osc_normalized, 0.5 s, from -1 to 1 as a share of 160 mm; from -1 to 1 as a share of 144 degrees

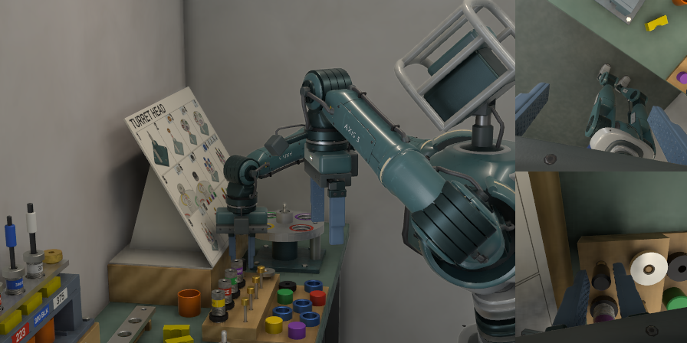R 517 -168 1049, 1 0 -100, -98 -18 -1, 27. L 279 320 1293, -1 0 -100, 34 -94 0, 110. Base. Camera 152 1551 1670, 18 -96 -23, -98 -18 -1

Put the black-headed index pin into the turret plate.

[0.000, 0.000, -0.003, 0.000, 0.000, 0.004, 0.83, 0.000, 0.000, 0.000, 0.000, 0.000, 0.000, -1.00, 0.000, 0.000, 0.000]
